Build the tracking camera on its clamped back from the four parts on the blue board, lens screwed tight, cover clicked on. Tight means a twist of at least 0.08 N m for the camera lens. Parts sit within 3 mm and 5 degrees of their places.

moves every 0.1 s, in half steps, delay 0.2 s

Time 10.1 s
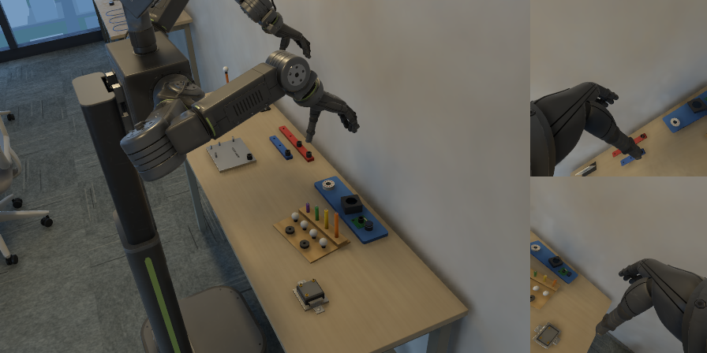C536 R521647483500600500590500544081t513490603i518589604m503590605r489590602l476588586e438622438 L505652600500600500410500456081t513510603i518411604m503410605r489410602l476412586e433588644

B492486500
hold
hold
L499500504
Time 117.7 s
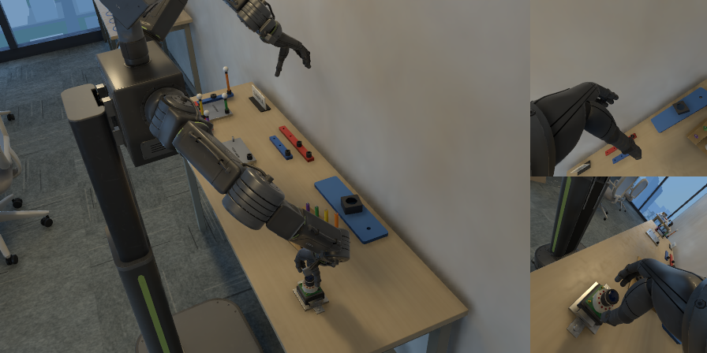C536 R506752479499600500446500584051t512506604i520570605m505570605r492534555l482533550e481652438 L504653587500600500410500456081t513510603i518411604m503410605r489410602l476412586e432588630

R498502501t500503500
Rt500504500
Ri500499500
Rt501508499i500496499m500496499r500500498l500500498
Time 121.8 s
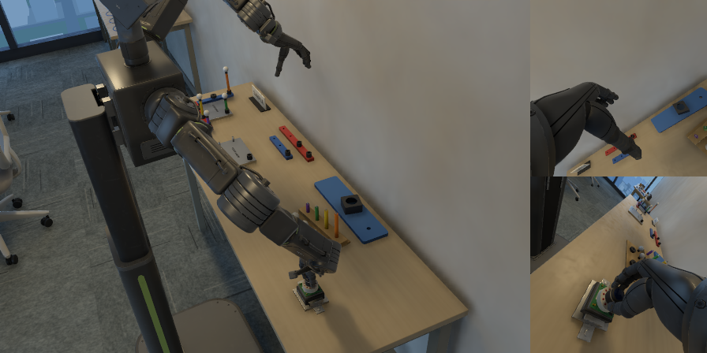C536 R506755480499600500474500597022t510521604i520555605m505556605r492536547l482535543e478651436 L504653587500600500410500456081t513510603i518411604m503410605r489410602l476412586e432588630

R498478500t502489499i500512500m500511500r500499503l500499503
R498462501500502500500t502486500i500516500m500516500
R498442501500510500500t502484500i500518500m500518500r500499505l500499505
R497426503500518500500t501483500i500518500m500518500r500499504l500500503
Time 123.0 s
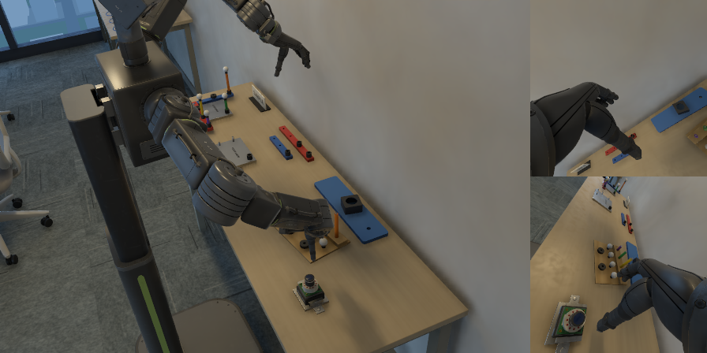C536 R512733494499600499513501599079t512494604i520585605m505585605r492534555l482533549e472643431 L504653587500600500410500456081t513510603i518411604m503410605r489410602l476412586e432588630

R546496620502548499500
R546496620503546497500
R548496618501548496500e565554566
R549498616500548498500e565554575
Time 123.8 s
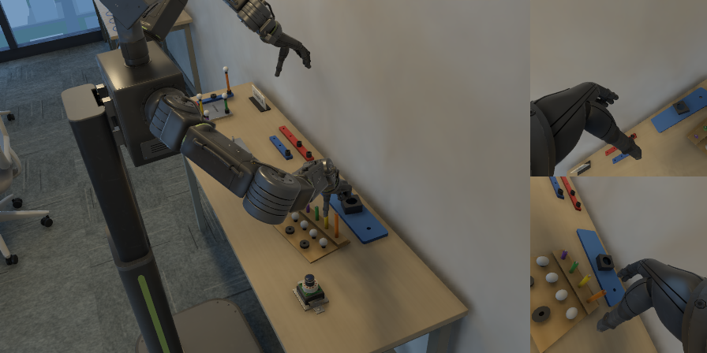C536 R528732531498600500560501580079t512494604i520585605m505585605r492534556l482533550e490657448 L504653587500600500410500456081t513510603i518411604m503410605r489410602l476412586e432588630

R545506615499548498500
R544516611499548498500
R537542595499548498500
R527566576499548498500e506556616
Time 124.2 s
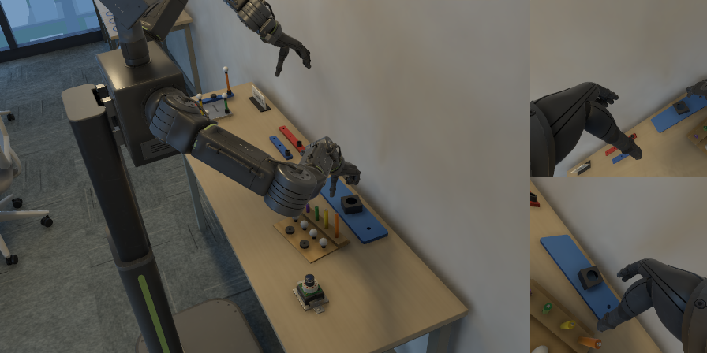C536 R537732550499600500580501561079t513494604i520585605m505585605r492534556l482533550e498667465 L504653587500600500410500456081t513510603i518411604m503410605r489410602l476412586e432588630

R518578554499548498500
R510576537499546498500
R505564524499538498500
R503550515498530500500
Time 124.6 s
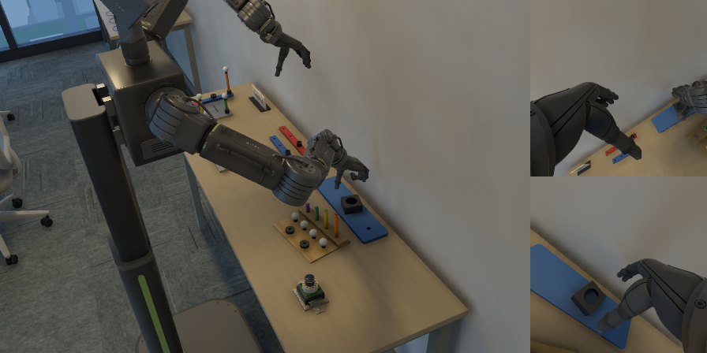C536 R543741564499600500593501536079t513494604i520585605m505585605r492534556l482533550e501677485 L504653587500600500410500456081t513510603i518411604m503410605r489410602l476412586e432588630

R500530508498518500500
hold
hold
hold
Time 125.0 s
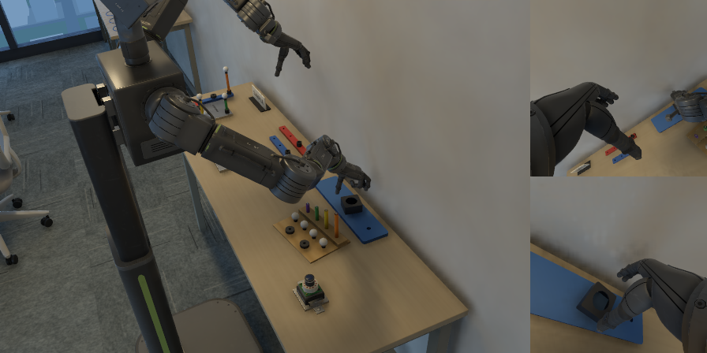C536 R544750568499600500598501518079t513494604i520585605m505585605r492534556l482533550e498683495 L504653587500600500410500456081t513510603i518411604m503410605r489410602l476412586e432588630

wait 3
Rt500499500i500501500m500501500r500499501
Rt500498500i499502500m499502500r500498512l501498506
Rt500497499i498503499m499503500r498512536l501500523
Rt500497499i498503499m498504500r497542545l497522539
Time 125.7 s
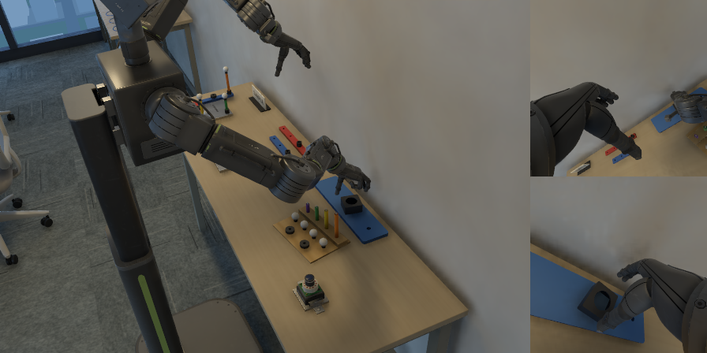C536 R544751568500600500599500517080t512493604i520586605m505585605r492533556l482533550e498683495 L504653587500600500410500456081t513510603i518411604m503410605r489410602l476412586e432588630

Rt500497499r497556534l494547533
Rr500541514l493549516
Rr501520500l496534499
Rr501509498l500516494
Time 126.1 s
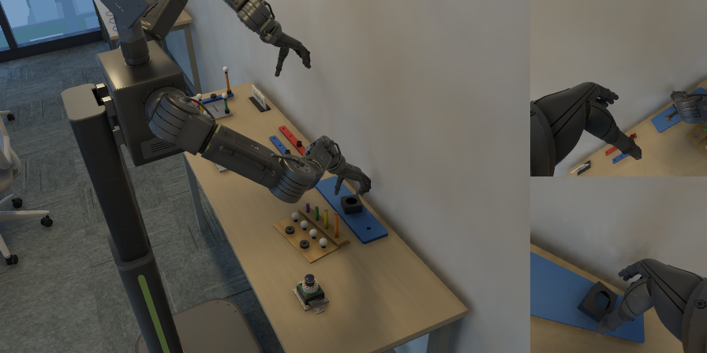C536 R544751568500600500599500517081t512490603i518588604m503589605r489575604l478562592e498683495 L504653587500600500410500456081t513510603i518411604m503410605r489410602l476412586e432588630

R498502500l500508496
R498514500
R498530500
R498542500
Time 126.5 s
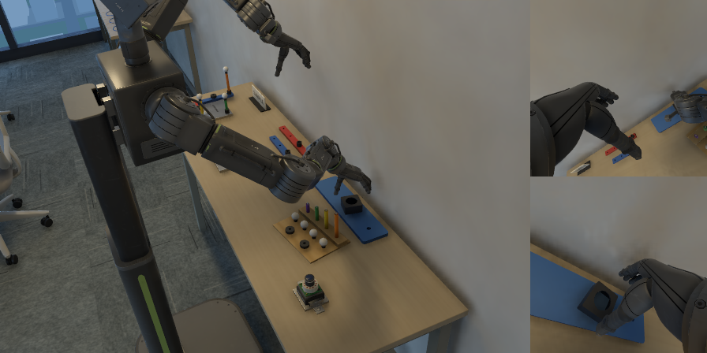C536 R544751568500600499599500517081t512489603i518589604m503589605r490589602l477585587e498683495 L504653587500600500410500456081t513510603i518411604m503410605r489410602l476412586e432588630

R498548500
R498548500
R498542500
R499532498
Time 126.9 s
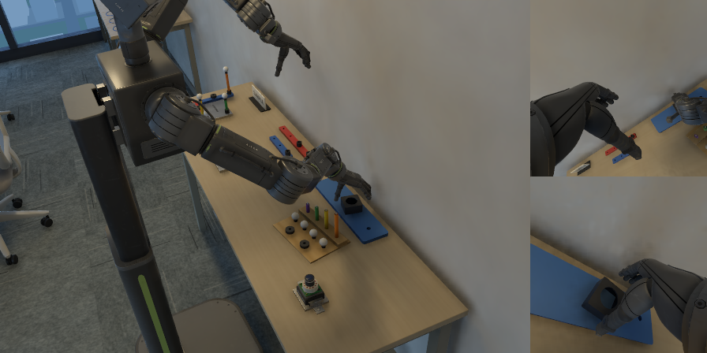C536 R544759568499600499599501517081t512489603i518589604m503589605r490590602l476587586e496686497 L504653587500600500410500456081t513510603i518411604m503410605r489410602l476412586e432588630

R498522500
R498514500
hold
R498500500
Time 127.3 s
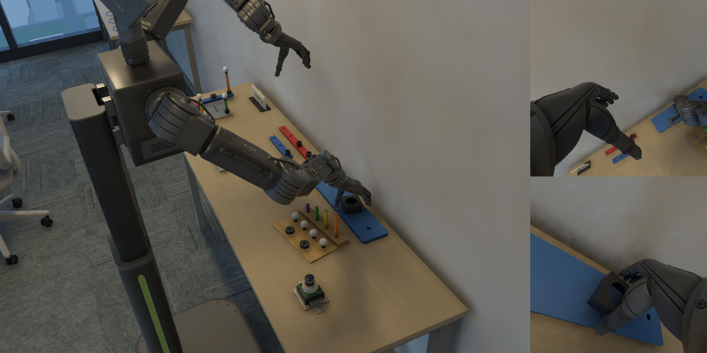C536 R544764568500600499599501517081t512489603i518589604m503589605r490590602l476587586e494688500 L504653587500600500410500456081t513510603i518411604m503410605r489410602l476412586e432588630

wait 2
Rt500508502i500497501m500497500r500497500l500498501
Rt500510501i500495501m500495500r500495500l500496502
Rt500509501r500495500l500497502
Rt500505500i500495500m500495500r500495500l500499501
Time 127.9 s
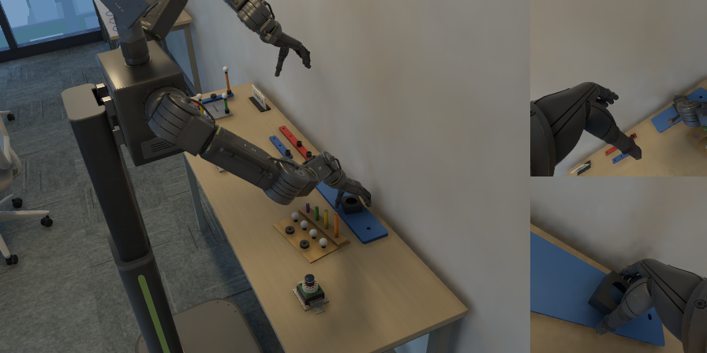C536 R544765568500600500599500517081t512492604i518588605m503588605r490588602l476586587e494689500 L504653587500600500410500456081t513510603i518411604m503410605r489410602l476412586e432588630

Rt500505500i500495500m500495500r500495500
Rt500505500i500495500r500495500l501497501
Rt500505500i500495500m500495500r500495500l501496502
Rt500506500i500495500m500495500r500495500l500496502
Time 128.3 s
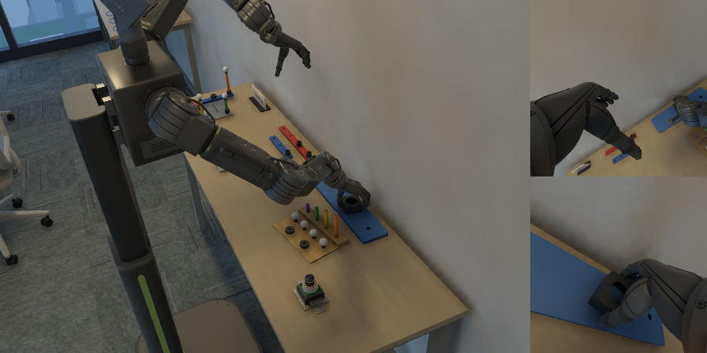C536 R544765568500600500599500517068t513501604i518581605m503582605r490582602l476584588e494689500 L504653587500600500410500456081t513510603i518411604m503410605r489410602l476412586e432588630

Rt500506500i500495500m500495500r500495500l500495502
Rt500505500i500495500m500495500r500495500
Rt500499500i500499500m500495500r499495500l500496501
Rt500499500m500495500r499495500l500496501
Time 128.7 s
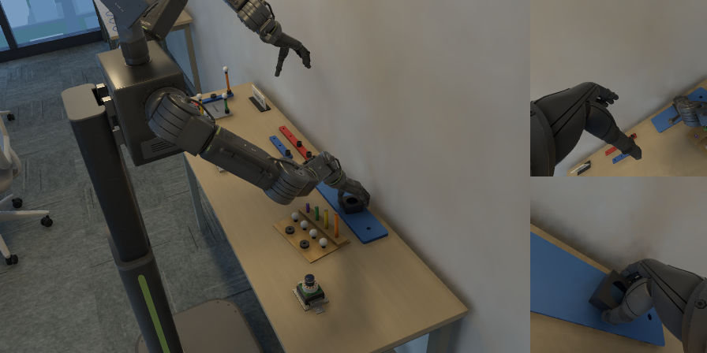C536 R544765568500600500599500517057t513507604i518575605m503576605r490576602l477578591e494689500 L504653587500600500410500456081t513510603i518411604m503410605r489410602l476412586e432588630

Rt500505500i500498500m500500499r499500500l500495500
Rt500514499i500494500m500500499r501500500
Rt501521498i500490500m500498500r501499500
Rt501520498m500496500
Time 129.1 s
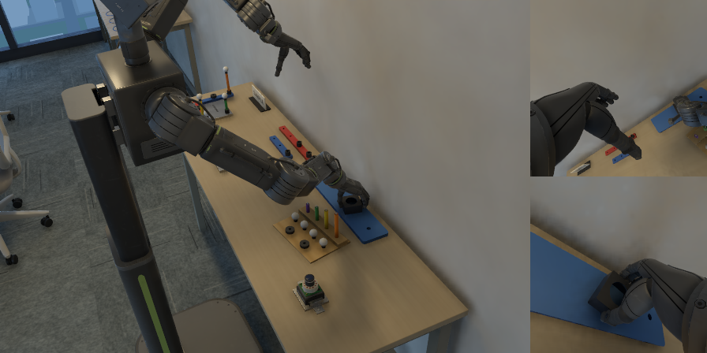C536 R544765568500600500599500517056t513506604i518574605m503574605r489573602l477572592e494689500 L504653587500600500410500456081t513510603i518411604m503410605r489410602l476412586e432588630

R498496500i500488500m500494500l500499500
R498488500t500519498
R498476500e510488494
R498460500e515482487
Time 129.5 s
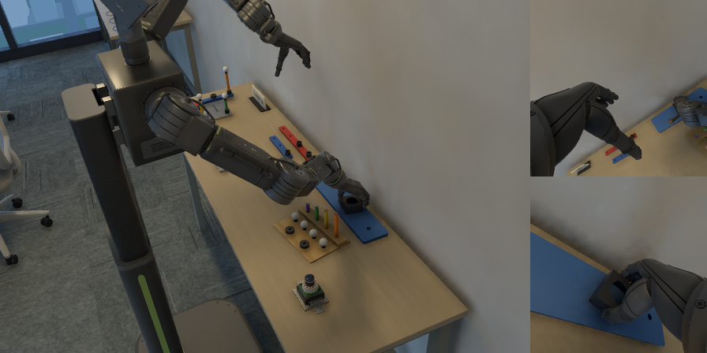C536 R544764568500600499599500517053t513508605i518574605m503574605r490574602l477570591e494688500 L504653587500600500410500456081t513510603i518411604m503410605r489410602l476412586e432588630

R496446499500498500500e519476480
R498428500500492500500
R498412500500482500500
R498400500500470500500
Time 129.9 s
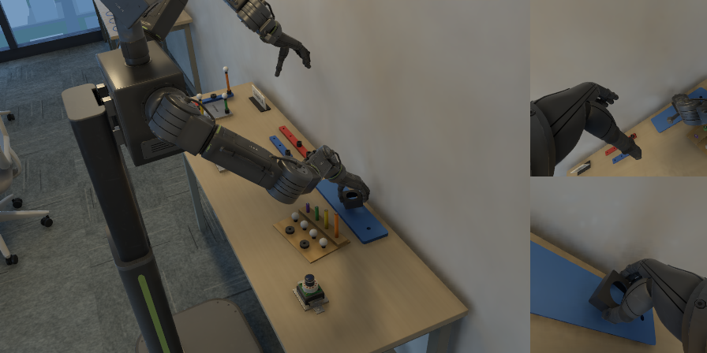C536 R544758568500600500598500517053t513508605i518574605m503574605r490574602l477570591e496686498 L504653587500600500410500456081t513510603i518411604m503410605r489410602l476412586e432588630

R497392497500462500500
R491394484500456500500e525440436
R481404465500454502500e518438422
R471432438500454502500e504444404
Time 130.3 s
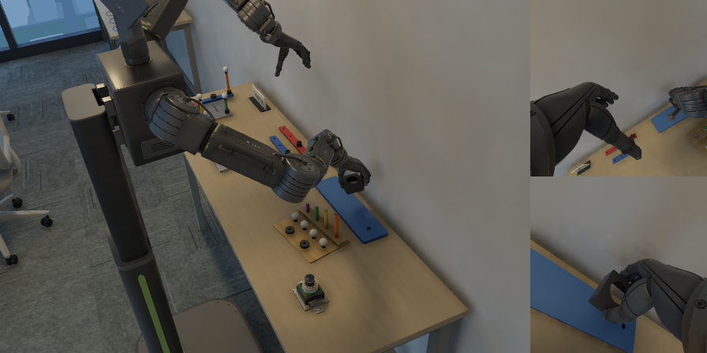C536 R544739567500600500593500537053t513508605i518574605m503574605r490574602l477570591e501677487 L504653587500600500410500456081t513510603i518411604m503410605r489410602l476412586e432588630

R462462417500454502500e488452392
R457484404500454500500e477456388
R454494397500452500500
R453498395500452502500
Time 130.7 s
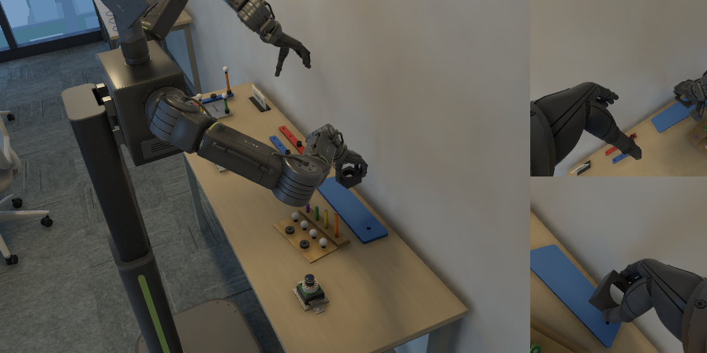C536 R540731557500600499582500558053t513508605i518574605m503574605r490574602l477570591e501670475 L504653587500600500410500456081t513510603i518411604m503410605r489410602l476412586e432588630

R453498395500454502500
R452500396500454502500
R452500396500454502500
R452500396500454500500
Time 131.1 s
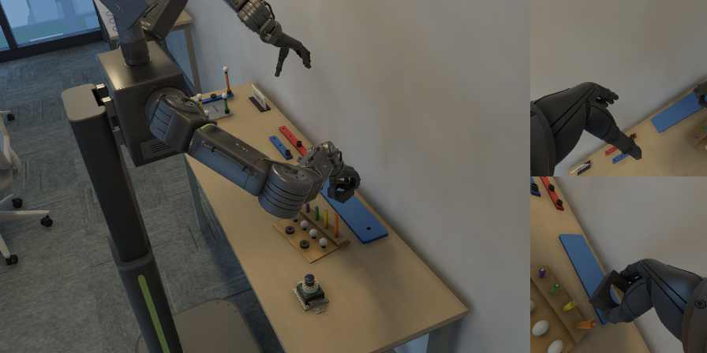C536 R531730537500600499560500580053t513508605i518574605m503574605r490574602l477570591e493660453 L504653587500600500410500456081t513510603i518411604m503410605r489410602l476412586e432588630

R452500396500454500500
R454500397500454500500
R454498397500454502500
R454498397500454502500
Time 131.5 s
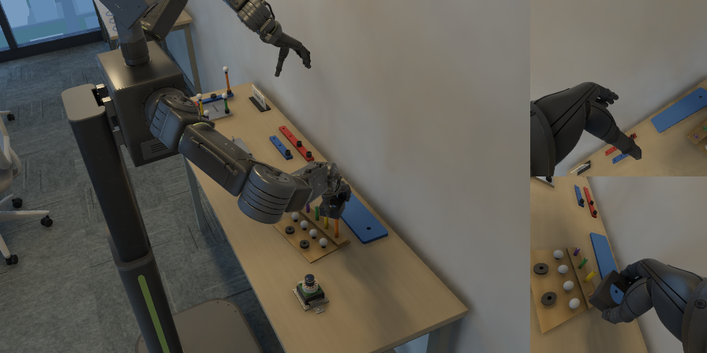C536 R523730519501600499536501593053t513508605i518574605m503574605r490574602l477570591e484651441 L504653587500600500410500456081t513510603i518411604m503410605r489410602l476412586e432588630

R454498397500454502500
R454498397502452500500
R454500397502452500500
R456506397500454500500
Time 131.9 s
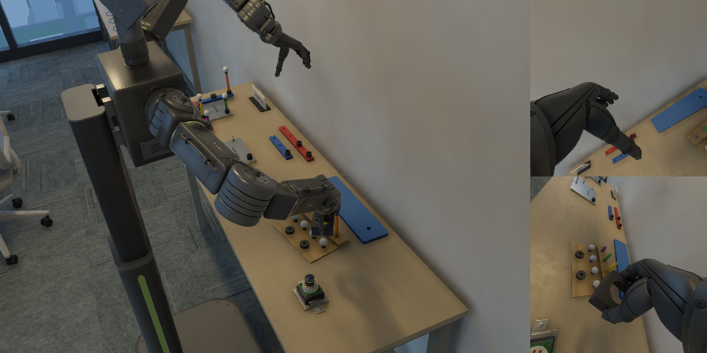C536 R517730504500600499513501599053t513508605i518574605m503574605r490574602l477570591e477646435 L504653587500600500410500456081t513510603i518411604m503410605r489410602l476412586e432588630

R457518402500454500500
R464540418500454500500
R471560438500454502500
R482566461498462501500
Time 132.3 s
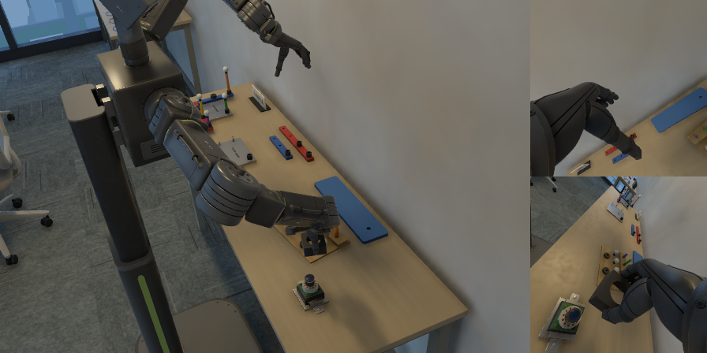C536 R509732487501600500485501599053t513508605i518574605m503574605r490574602l477570591e470641430 L504653587500600500410500456081t513510603i518411604m503410605r489410602l476412586e432588630

R489562477498472500500
R493548488498484500500
R494534492
R493518496
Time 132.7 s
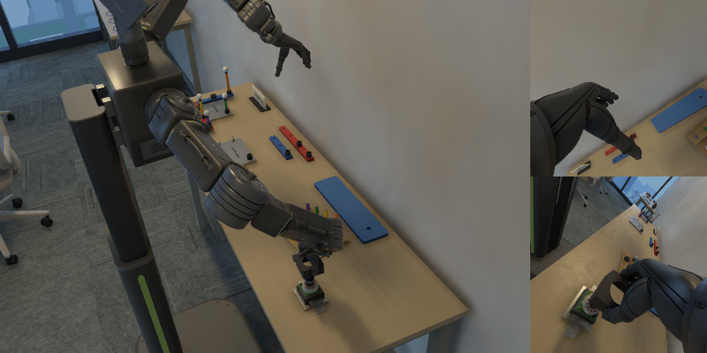C536 R507743480501600500465500594053t513508605i518574605m503574605r490574602l477570591e474645432 L504653587500600500410500456081t513510603i518411604m503410605r489410602l476412586e432588630

hold
hold
Ri498488499
hold
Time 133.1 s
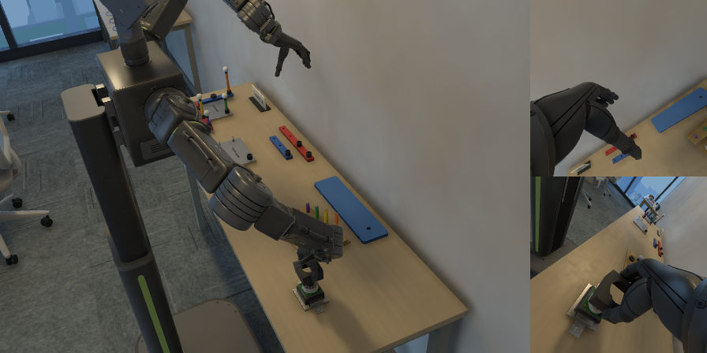C536 R506746479501600499463501593053t513508605i518574605m503574605r490574602l477570591e475647433 L504653587500600500410500456081t513510603i518411604m503410605r489410602l476412586e432588630

hold
R498506500500498500500
R498516500
R498530500500496500500
R498542500
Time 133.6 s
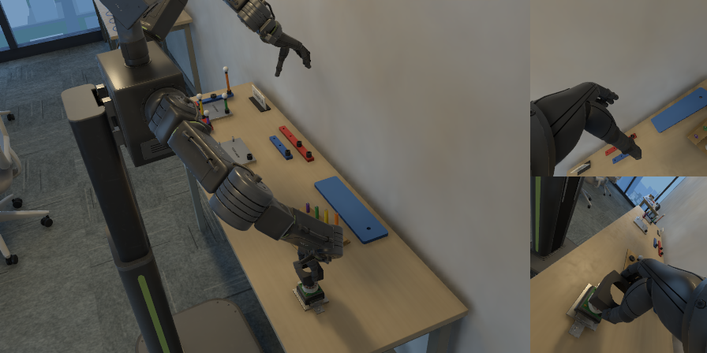C536 R506747479501600499462501593053t513508605i517573605m503574605r490574602l477570591e476648434 L504653587500600500410500456081t513510603i518411604m503410605r489410602l476412586e432588630

R498546500498498501500
R498544501
R498536501e518522519
R498528500e515516516
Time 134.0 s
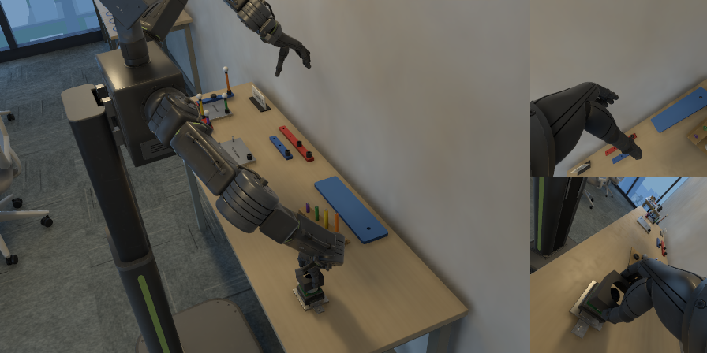C536 R506753479500600499461501592053t513508605i517573605m503574605r490574602l477570591e478652436 L504653587500600500410500456081t513510603i518411604m503410605r489410602l476412586e432588630

R498516500
R498508500
R498502501t499519498i500489500m501495500
hold
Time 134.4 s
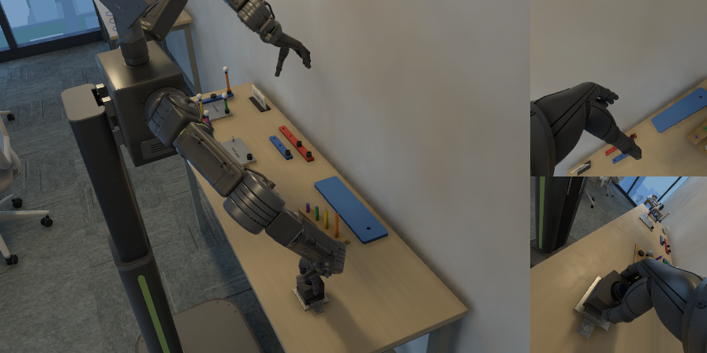C536 R506759479499600498461501592053t513508605i517573605m503574605r490574602l477570591e481655439 L504653587500600500410500456081t513510603i518411604m503410605r489410602l476412586e432588630

hold
hold
R498500501t502535491i500480498m501490499r501495500
R498504501t505551479i500470494m501484497r501492500
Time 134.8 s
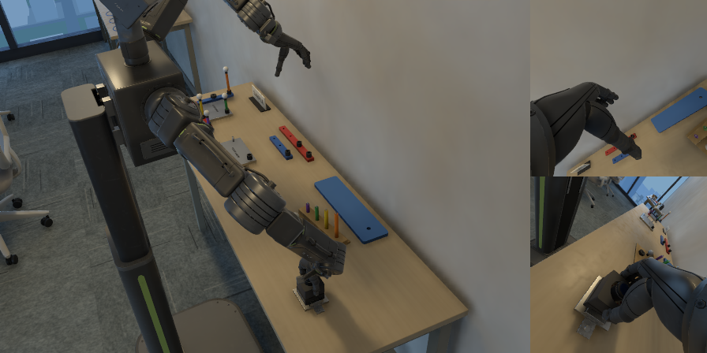C536 R506759479499600498461501592053t512508605i517574605m503574606r490574602l477570591e481655439 L504653587500600500410500456081t513510603i518411604m503410605r489410602l476412586e432588630

R498508501t506554475i500468493m501483497
R498508500t506553474i499466492m500482496r500491500l500499500
R498510500t506553474m500481496
R498512501
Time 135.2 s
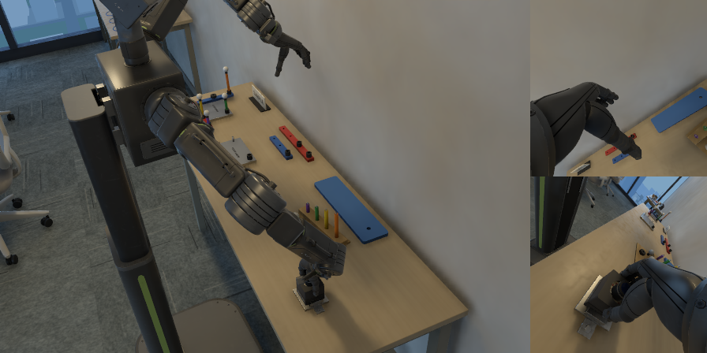C536 R506760479500600498461501592052t512510605i518573605m504574605r490574602l477570591e481656439 L504653587500600500410500456081t513510603i518411604m503410605r489410602l476412586e432588630

R498516501
R500520502500500500500
R500522500
R500524500
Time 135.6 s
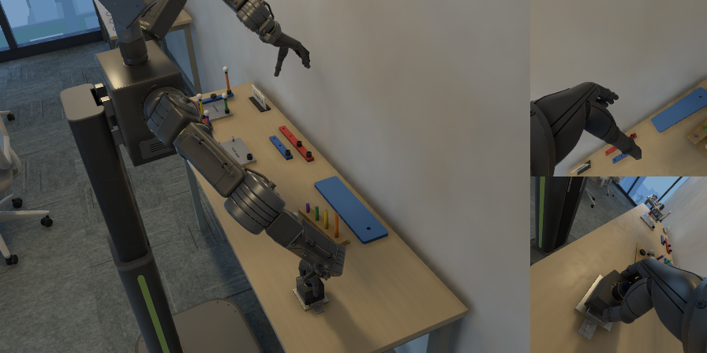C536 R506761479500600499461501592051t512509604i516573605m503573605r490574602l477569591e481656440 L504653587500600500410500456081t513510603i518411604m503410605r489410602l476412586e432588630

R500500500
hold
hold
hold
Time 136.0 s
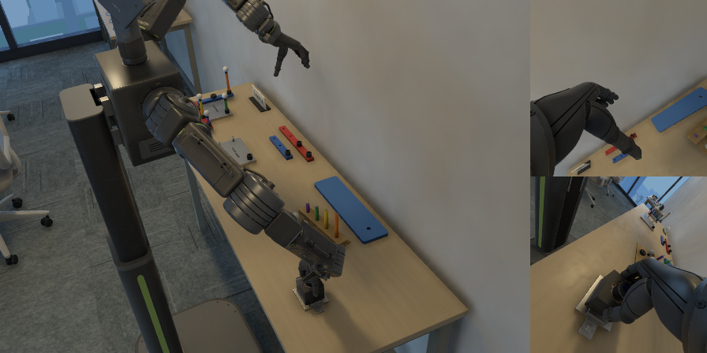C536 R506761479500600499461501592051t512509604i516573605m503573605r490574602l477569591e481656440 L504653587500600500410500456081t513510603i518411604m503410605r489410602l476412586e432588630

hold
hold
R500500502
R500496502
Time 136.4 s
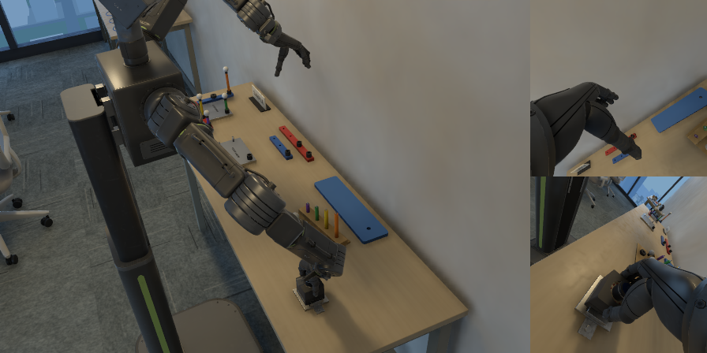C536 R506761479500600499461501592051t512509604i516573605m503573605r490574602l477569591e481656439 L504653587500600500410500456081t513510603i518411604m503410605r489410602l476412586e432588630

R500494502
R500492502
hold
hold
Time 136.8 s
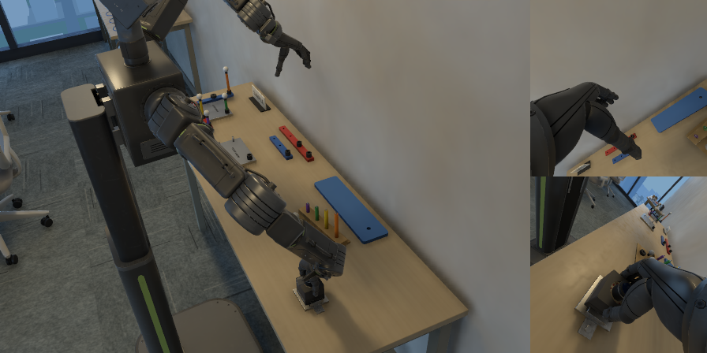C536 R506760479499600499461501592051t512509604i516573605m503573605r490574602l477569591e481656439 L504653586500600500410500456081t513510603i518411604m503410605r489410602l476412586e432588630

hold
R498498501
R498498501500500500500
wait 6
Rt504541487i501476497m500487498r500495500
Rt501513499i500493500m500496500r500498500
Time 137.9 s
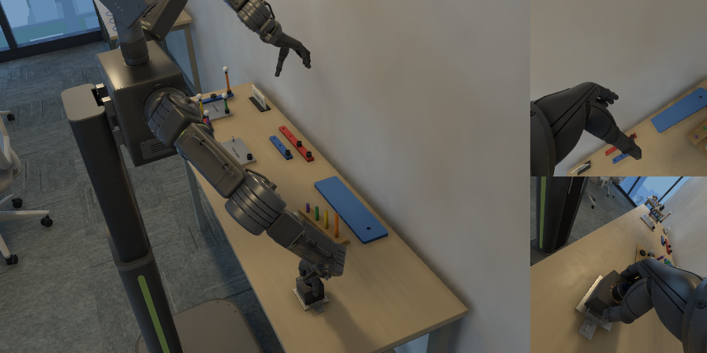C536 R506760479499600499460501592052t512509604i517573605m503573605r490574602l477569591e481656439 L504653587500600500410500456081t513510603i518411604m503410605r489410602l476412586e432588630

Rt500499500i500501500m500501500r500501500l500501500
Rt500499500i499501500m500501500r500501500l500502500
Rt500499500i499502500m500502500r500502500l500503500
Rt500499500i499502500m500502500r500503500l500503500
Rt500495499i500506500m500506500r500506500l500506500
Rt500488499i501510500m500511500r500510500l500509498
Ri501511499m500512500r500512500l500509497
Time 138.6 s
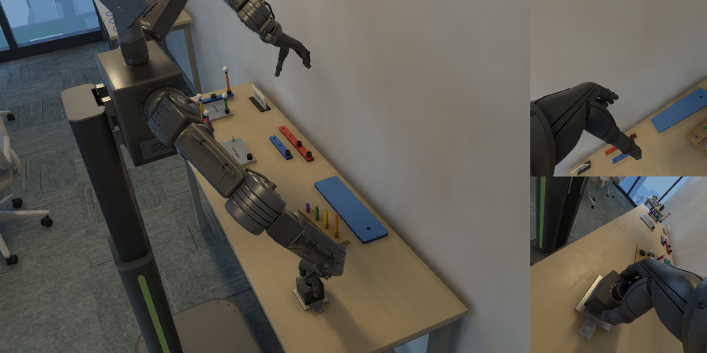C536 R506760479499600499461501592058t512506604i516576605m503576605r490576602l477572591e481656439 L504653587500600500410500456081t513510603i518411604m503410605r489410602l476412586e432588630

Rt500493500i501506499m500507499r500508500l500506497
R498494500t500499501i501501500m500501500r500502499
R498478500500500498500i501498501m500497500r500497499
R498456500i500496500m500496500r500496500
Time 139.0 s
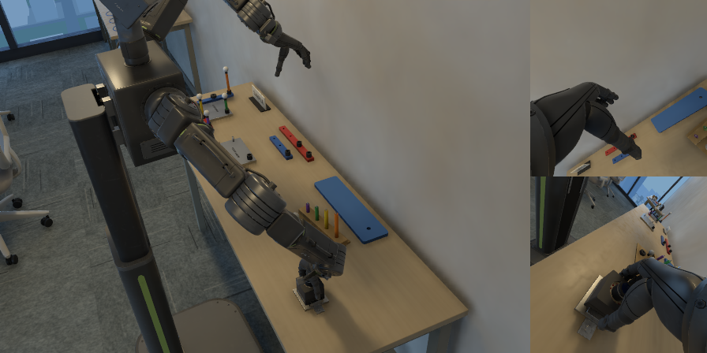C536 R506760479499600499461501592080t512495604i517587605m503588605r489588603l477581590e481656439 L504653587500600500410500456081t513510603i518411604m503410605r489410602l476412586e432588630

R498432500i500496500m500496500r500496500
R494414501
R484398496
R470390489502500500500
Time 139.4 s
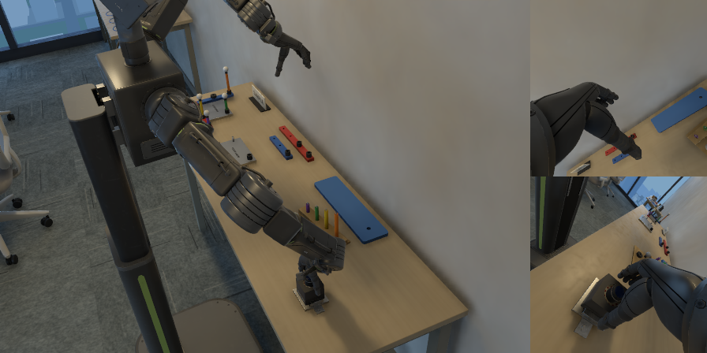C536 R506754479500600499461501592075t512496605i517583605m503584605r490584602l477580590e479652437 L504653587500600500410500456081t513510603i518411604m503410605r489410602l476412586e432588630

R457396482
R448412478
R449432480
R457450484
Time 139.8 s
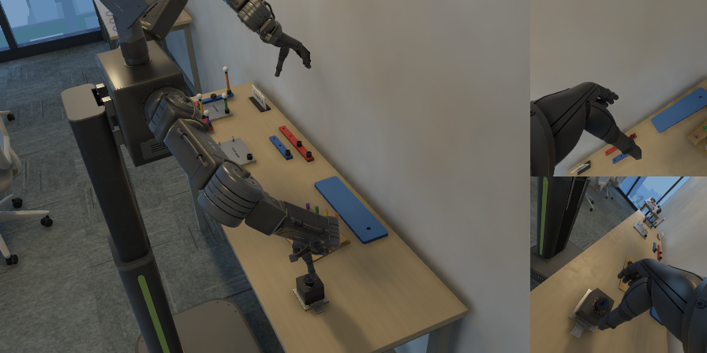C536 R502735477501600499461501592075t512496605i518583605m503583605r490583602l477580590e467638428 L504653587500600500410500456081t513510603i518411604m503410605r489410602l476412586e432588630

R471470491 L498500501
hold
hold
hold
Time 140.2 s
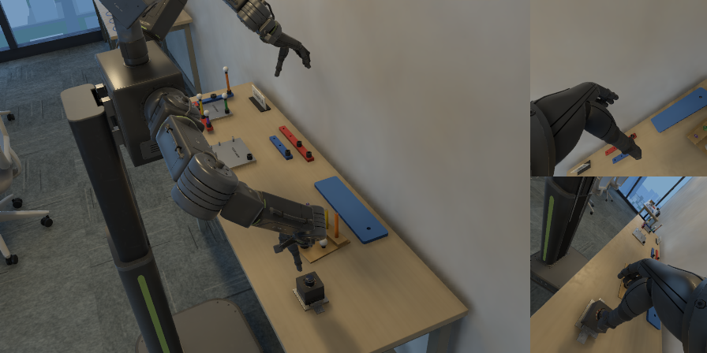C536 R495727474500600499461501592075t512496605i518583605m503583605r490583602l477580590e461633426 L504653587500600500410500456081t513510603i518411604m503410605r489410602l476412586e432588630

hold
hold
hold
hold
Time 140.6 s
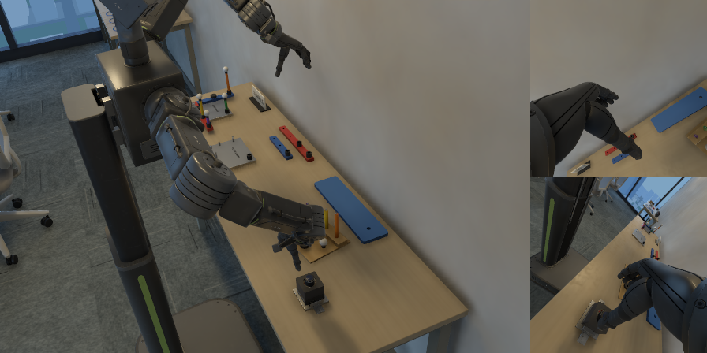C536 R495727474500600500461500592075t512496605i518583605m503583605r490583602l477580590e461633426 L504653587500600500410500456081t513510603i518411604m503410605r489410602l476412586e432588630

hold
hold
hold
hold
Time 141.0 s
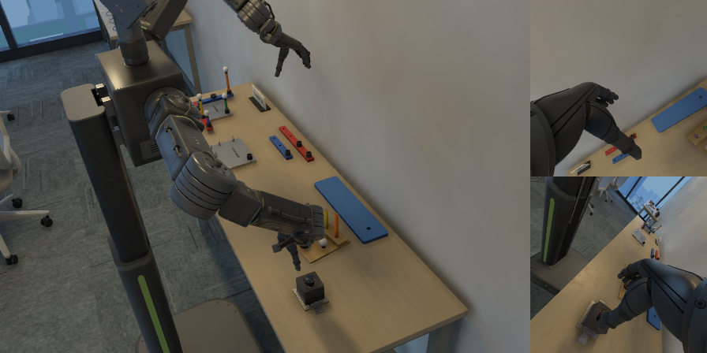C536 R495727474500600500461500592075t512496605i518583605m503583605r490583602l477580590e461633426 L504653587500600500410500456081t513510603i518411604m503410605r489410602l476412586e432588630

hold
hold
hold
hold
